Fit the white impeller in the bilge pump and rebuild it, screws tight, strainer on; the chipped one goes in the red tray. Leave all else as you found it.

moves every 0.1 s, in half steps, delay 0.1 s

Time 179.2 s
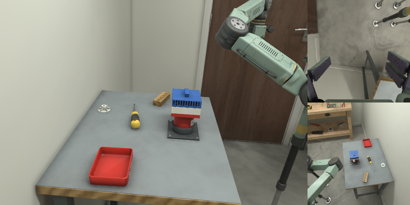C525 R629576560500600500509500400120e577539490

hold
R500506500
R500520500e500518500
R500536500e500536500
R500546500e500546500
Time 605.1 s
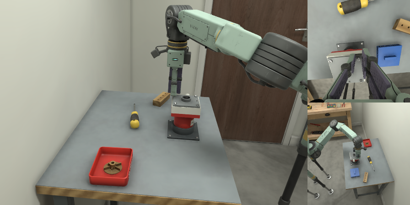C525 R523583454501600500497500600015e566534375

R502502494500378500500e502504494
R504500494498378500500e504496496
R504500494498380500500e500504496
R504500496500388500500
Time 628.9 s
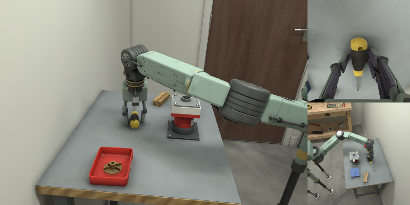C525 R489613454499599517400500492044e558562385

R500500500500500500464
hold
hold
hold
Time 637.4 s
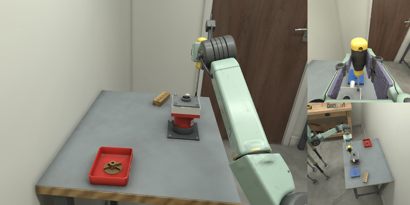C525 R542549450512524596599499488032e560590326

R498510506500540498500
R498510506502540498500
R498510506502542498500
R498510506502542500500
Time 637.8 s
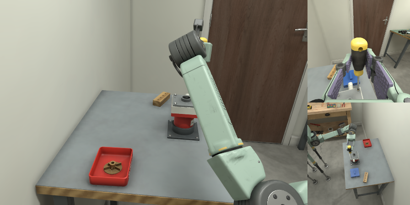C525 R542549450538524590592499461032e556592339

R500510506502542500500
R500510506502542500500
R500510506502542500500
R500510506502542500500
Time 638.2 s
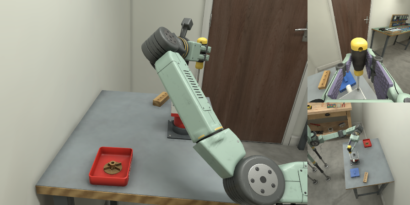C525 R541549451561524575578499437032e555586355

R500510506502540500500
R500510506500536498500
R500512506500534498500
R502510504502528498500e521442568
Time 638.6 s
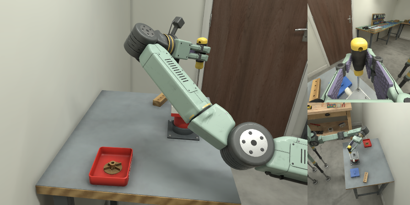C525 R541549451577524559562498421032e556579368

R502510502502518500500e518462536
R500510500502508500500e506490514
hold
hold
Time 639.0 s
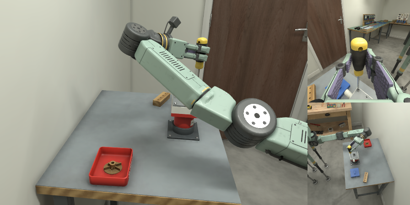C525 R540549451583523551552498415032e559571376

R502510502500494502500
R502510502500486502500
hold
R500510502500496500500
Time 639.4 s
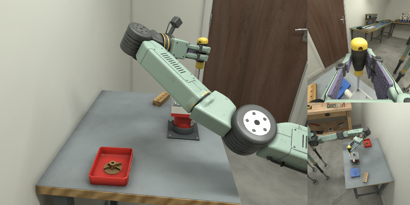C525 R541549451580523556557499418032e557575369

hold
hold
R498494504
R498478502498496498500
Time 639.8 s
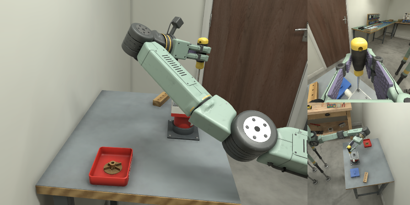C525 R541549451579523556558499418032e557575369

R494470496500486500500
R490476488502472502500
R484488482502454500500
R480494476502442498500
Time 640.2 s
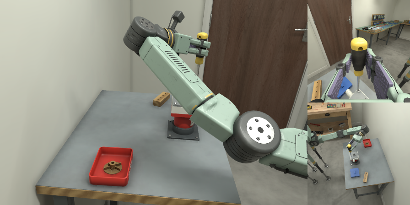C525 R540544450571524567569499428032e556576355

R476494470500432498500
R476494470500430500500e530506348
R476496472500428500500
R476498472500428500500
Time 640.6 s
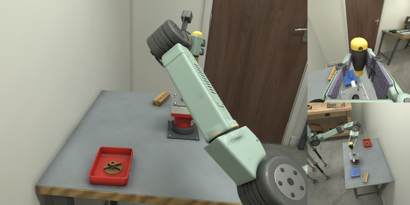C525 R535543445536524590593499463032e559580331

R476500472500426500500
R476500474500428500500
R480502478500438500500e595376435
R484502482500448500500e594374465
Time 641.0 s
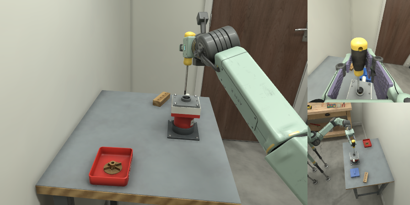C525 R530543440485524596599499516032e574565306

R486502484500454500500e602366491
R488504486500460500500e578398505
R490504488500466500500e534456508
R488502490500468500500e504488506
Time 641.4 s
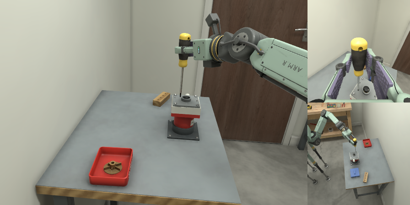C525 R528544436453524585587499548032e593540302

R490498492500470500500e490502508
R492498492502474500500e480512508
R492500494502482500500e480516506
Re486510504
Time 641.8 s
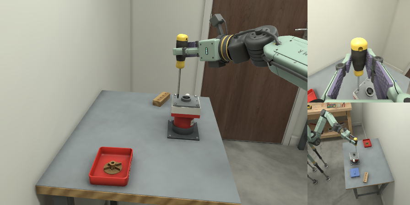C525 R526544435436524573575499566032e592539304

hold
R500498498
hold
R500500500
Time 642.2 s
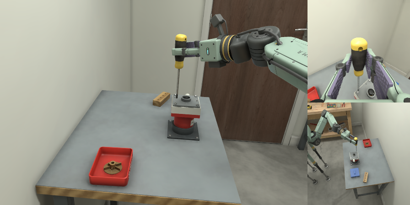C525 R525544434434523571573499569032e590541304

R500500500500498500500
hold
hold
R500506504500508502500e490518496
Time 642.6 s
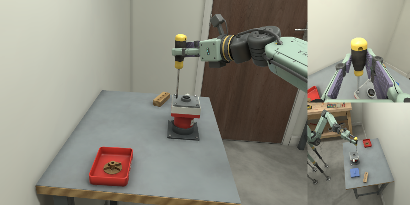C525 R525544434433523570572499569032e590540304

R498514506498512502500e480532492
R496518502e478536492
R500516500500504500500e480532494
R502514500e482530496
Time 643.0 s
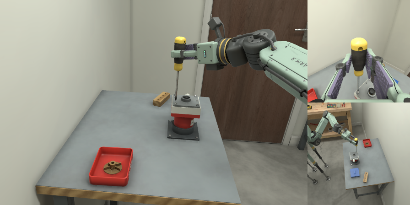C525 R524547435437523574576500565032e586547303

R500514500e482526498
R500512500e482528500
R500512500e482530500
R498512500500508500500e480542494
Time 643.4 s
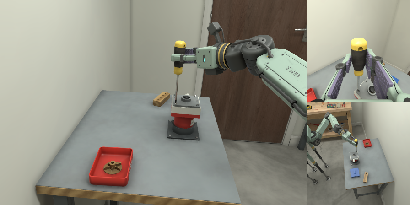C525 R525549435437523574576500565032e583553303

R496512500500520498500e478556490
R494512500500530496500e484552488
R496512502498536498500e484554490
R496512502498538498500
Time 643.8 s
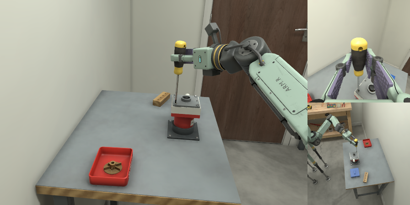C525 R524549434447523582584500554032e580561301

R496512500500538498500
R496512500500538498500
R496512502500542500500
R496512504500542500500
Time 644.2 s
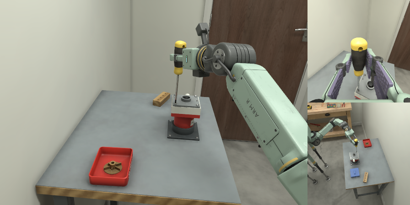C525 R524549434474524594596500527032e571580305

R496512504502542500500
R496512504502540500500
R496512504500540500500
R498512506500540500500
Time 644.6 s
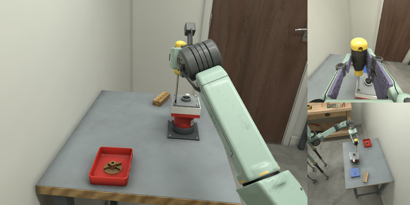C525 R523549434498523597600500502032e565588314

R498512506500542500500
R498512506502542498500
R498512506502540498500
R498512506500540500500
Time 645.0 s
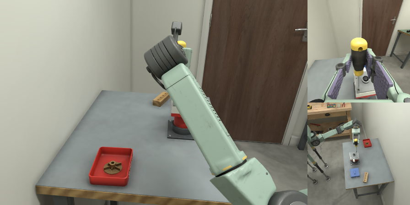C525 R523549434528523593596500471032e558589330

R498512506500542500500
R498512506500542500500
R498512506500542500500
R498512506500538500500
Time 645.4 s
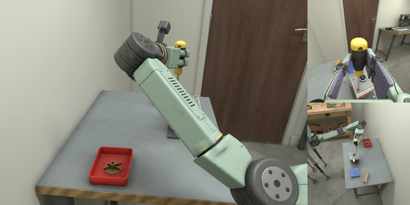C525 R522549434550523583586500448032e556584343

R498512506500536500500
R500512504502528500500
R502512504502516500500
hold
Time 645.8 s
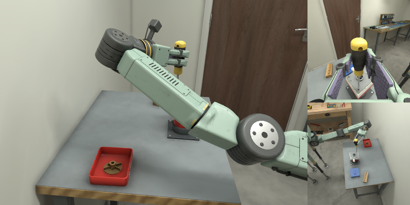C525 R522549434568523569571500430032e557571364

hold
hold
R500512504500494500500
R502512504500486500500
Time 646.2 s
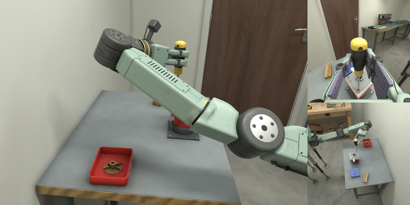C525 R522549434568524569571500430032e557572362

R500512502500488498500
R498512502500494498500
hold
hold
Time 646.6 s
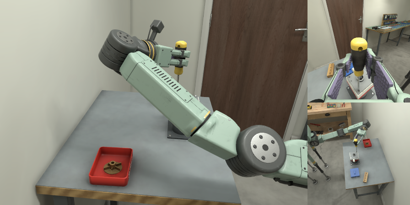C525 R522549434564523573575501434032e556577356

R498496504
R498480504498496498500
R508472500500486500500
R520474496500474502500e501528410
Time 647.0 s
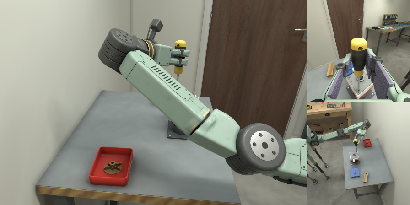C525 R522546435562523575577499436032e556576354

R526486492500462500500
R534492492502456498500
R540494493502450500500
R546496493500444500500
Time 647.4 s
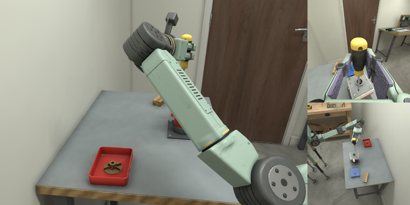C525 R527544434542524587590500456032e557583335

R550498493500440500500
R548500493502442500500
R542502493502450500500
R530504494500464500500
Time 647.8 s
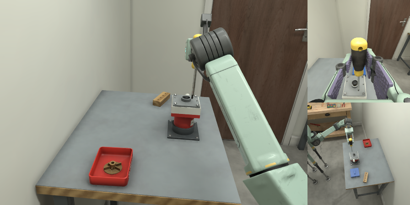C525 R538543433499523597600500501032e572579304

R520504496500476500500
R510502500
hold
R500500500
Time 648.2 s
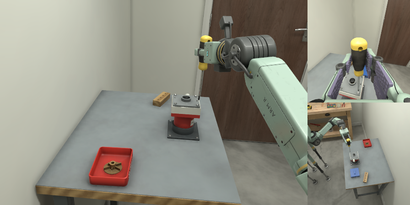C525 R542544433484523596599500516032e577573299

hold
hold
hold
hold
R498508500500494500500
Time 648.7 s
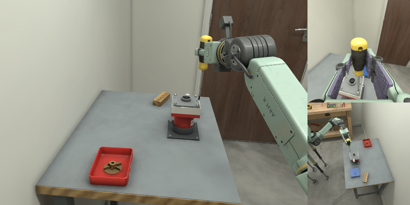C525 R542544433484523596599500516032e577573299

R496514502500492500500
R498516502502494500500
R500516500
R500516498
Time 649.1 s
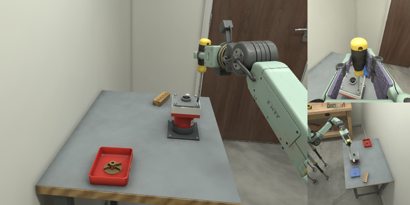C525 R542547433480523595598500520032e579571297

R500514498
R500512500
R500514502498502500500
R500512502498510500500
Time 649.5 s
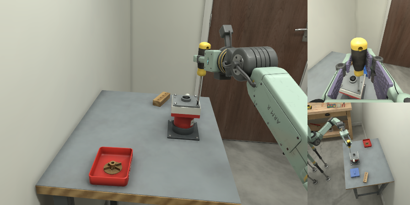C525 R542549432480522596598500520032e579573296

R498512502498520500500
R496512502500530498500
R496512502500536498500
R498512504500540500500
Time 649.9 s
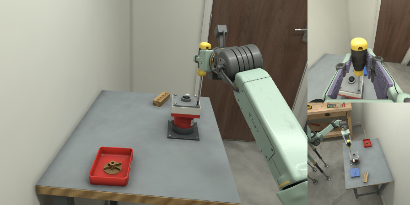C525 R541549432499522598600500501032e571585303

R498512504498540500500
R498512504500540500500
R498512504500540500500
R498512506500540500500
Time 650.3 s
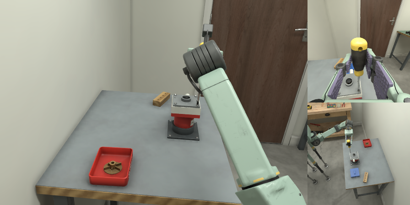C525 R541549432523522595597501476032e565591313

R498512506500540500500
R498512506500542500500
R498512506500542500500
R498512506500540500500
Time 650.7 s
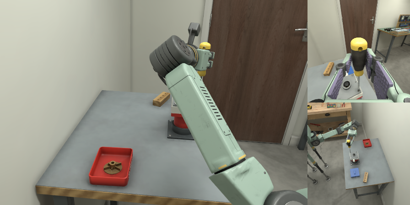C525 R540549432551523583585500447032e558590331

R498512506500542500500
R500512506500542500500
R500512506500542500500
R500512506500542500500
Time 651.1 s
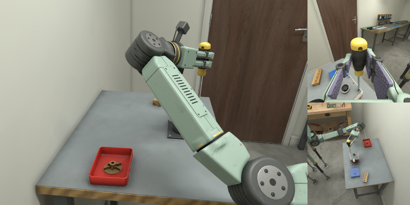C525 R540549433570523567569500428032e556586343

R500512504502540498500
R502512504502526500500
hold
hold
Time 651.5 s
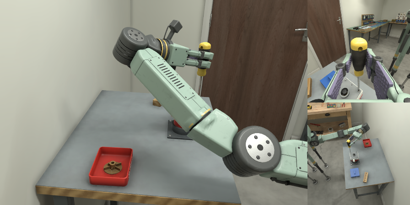C525 R540549433583523552553501415032e556579359

hold
R500512502500494498500
R500512502500486498500
R500512502500488500500
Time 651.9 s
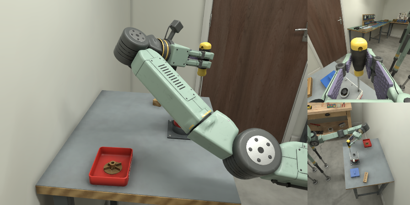C525 R540549433581522554556501417032e555580358

hold
hold
hold
R498496504
R498482504498498500500
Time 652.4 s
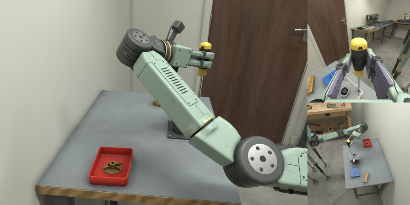C525 R540549433579522557559501419032e555582354

R502472500500488500500
R502476496502476500500
R500486496502460500500
R502494496500448500500
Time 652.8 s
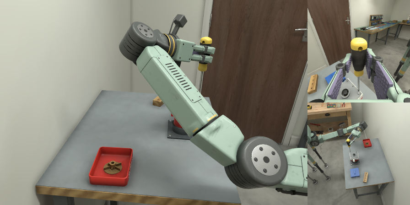C525 R540545433573523564566500425032e555581350

R504494494500438500500
R504496494500432500500e540518364
R504498496500430500500
R504498496500430500500
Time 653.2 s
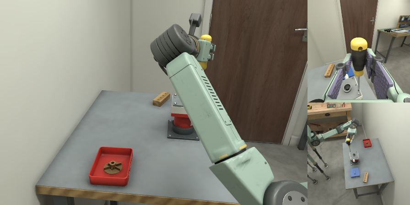C525 R540544433534523591594500465032e563586318

R504498496500430500500
R504500498500430500500
R506502498500436500500e599374417
R506502498500446500500e597368449
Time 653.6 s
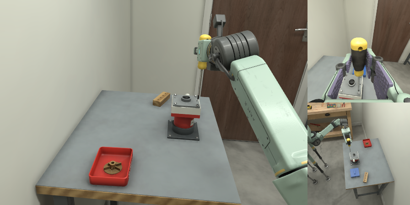C525 R541543433485523596599500516032e581567297

R504502498500450500500e596366477
R504504500500454500500e586378501
R506504502500458500500e554418515
R502502502500466500500e512464518
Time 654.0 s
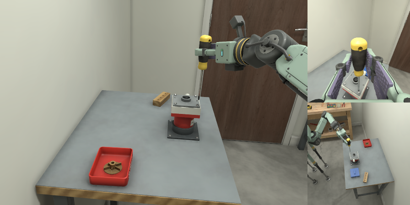C525 R542544432452523585587501549032e597543296

R498500498502476500500e486498514
R498498498502488500500
hold
R500500500
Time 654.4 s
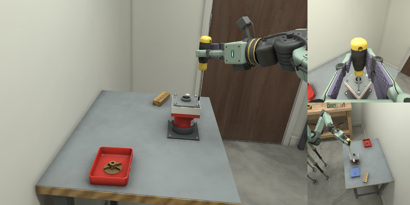C525 R543544432440523577579501561032e596543297

hold
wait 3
R500506502500496500500e486508506
R500512506500492500500e476514510
R500516506e474520508
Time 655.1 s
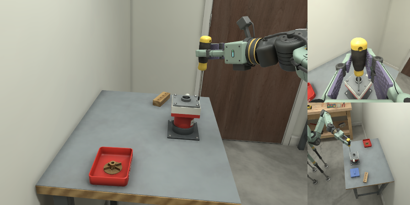C525 R543545433439523576578501563032e593544298

R500516502e478524502
R500514498e478526500
R500514500e480526500
R500512500e480526502
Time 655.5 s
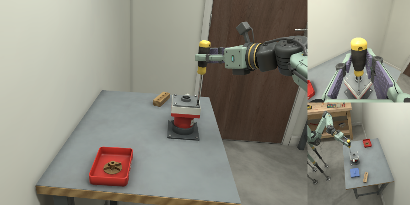C525 R542548433437523575577501564032e588549299

R500512500e480530500
R500512500500510498500e476546494
R498512500500520498500e476562488
R496512502500528496500e484558484
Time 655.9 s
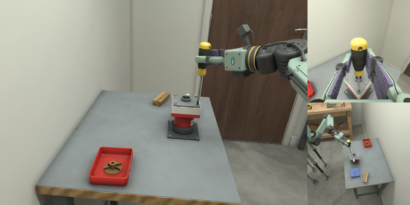C525 R543549433441522577579501561032e584558297

R496514502498534498500
R498512502498536498500
R498512500500538498500
R496512502500540498500
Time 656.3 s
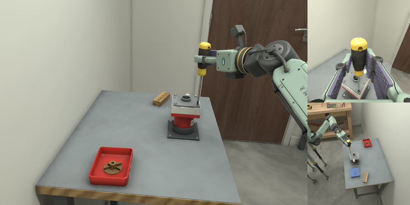C525 R542549433459522588591501542032e582568295

R496512502500540498500
R498512504500540500500
R500512504500538500500
R500512504500528500500
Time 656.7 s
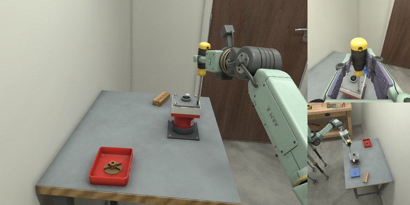C525 R541549432480522595598500520032e575581299

hold
hold
hold
R502512506500496500500
